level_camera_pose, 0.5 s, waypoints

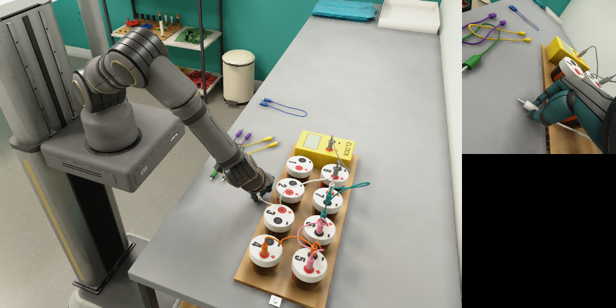R 70 716 694, -9 99 10, 75 0 66, 2, tips 12 28 104, 13 48 105, 6 37 55. Base. Camera 730, -1 63 78, 100 1 0
R517679423491599510575500566002t500500500i500500500m500500500 B500500500

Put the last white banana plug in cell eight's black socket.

R518672423494600507574500567000t501514495i502487495m500500499
